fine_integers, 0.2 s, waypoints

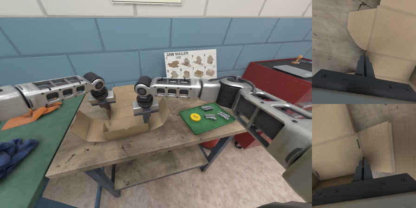R 486 -56 43, 9 1 -100, 2 -100 0, 3. L 620 140 49, 31 2 -95, 2 -100 -1, 3. Base. Head -13 39. Camera 123 -20 446, 75 -18 -63, -23 -97 0
48608,-5565,4256,-31337,-285,-1476,298,61989,14040,4949,-30861,-350,-4950,262,0,0,0,-2350,6876

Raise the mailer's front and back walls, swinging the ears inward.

48612,-5463,3354,-31371,-152,-1744,405,60396,13680,5980,-30535,-122,-7286,406,-12,1,0,-2333,6871
